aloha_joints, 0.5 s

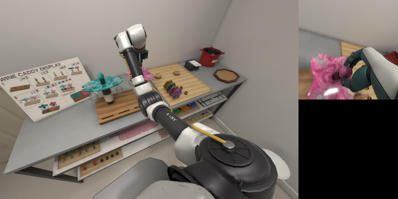R joints 62 8 76 -16 -103 25, 627 -361 281, 0 -1 -100, 77 -64 0, 28, tips 15 25 124, 24 68 125, 6 69 125, -10 42 56, -22 42 51. Torso joints 323. Base. Head -35 45. Camera 85 -50 622, 54 -40 -74, -57 -82 3
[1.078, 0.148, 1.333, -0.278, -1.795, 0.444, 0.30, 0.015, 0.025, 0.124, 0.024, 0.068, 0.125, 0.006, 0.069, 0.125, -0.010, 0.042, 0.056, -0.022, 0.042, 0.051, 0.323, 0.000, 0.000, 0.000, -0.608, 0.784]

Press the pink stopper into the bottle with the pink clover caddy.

[1.046, 0.148, 1.341, -0.274, -1.774, 0.454, 0.14, 0.017, 0.046, 0.118, 0.022, 0.058, 0.123, 0.006, 0.058, 0.122, -0.011, 0.042, 0.056, -0.021, 0.042, 0.051, 0.323, 0.000, 0.000, 0.000, -0.607, 0.784]
